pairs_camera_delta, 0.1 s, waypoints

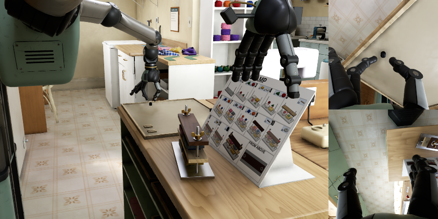R 191 -54 599, 0 96 28, -30 -27 92, 126, tips 0 -75 145, 23 74 147, 0 74 147, -23 74 147. L -70 -62 1653, -2 96 29, 88 15 -44, 28, tips 0 23 145, 23 -103 129, 0 -22 147, -23 -102 129. Base. Camera 461, 0 -96 -28

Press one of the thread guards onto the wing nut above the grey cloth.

R: position x=+0 y=+0 z=+0 rotation rx=+0.0 ry=+0.0 rz=+0.0 thumb thumb_x=+0 thumb_y=+0 thumb_z=+0 index index_x=+0 index_y=+0 index_z=+0 middle middle_x=+0 middle_y=+0 middle_z=+0 ring ring_x=+0 ring_y=+0 ring_z=+0 | L: position x=+0 y=+24 z=+7 rotation rx=+0.0 ry=+0.0 rz=+0.0 grip=-1 thumb thumb_x=+0 thumb_y=+0 thumb_z=+0 index index_x=+0 index_y=+0 index_z=+0 middle middle_x=+0 middle_y=+0 middle_z=+0 ring ring_x=+0 ring_y=-1 ring_z=+0 | base forward=+0 left=+0 turn_left=+0.0
